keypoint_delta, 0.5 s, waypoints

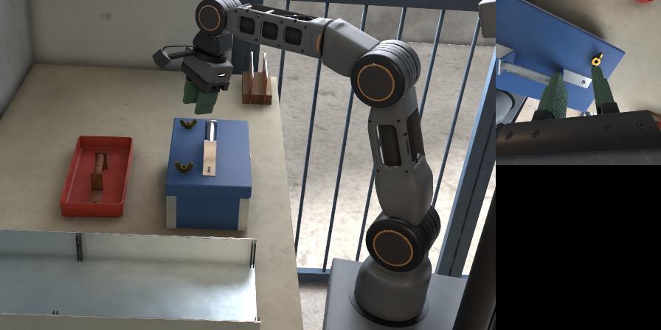R -58 648 1265, -19 98 -2, -59 -9 80, 34. Base. Camera 1648, 3 53 85, 100 -6 0

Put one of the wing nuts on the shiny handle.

R457522526510498493580509514
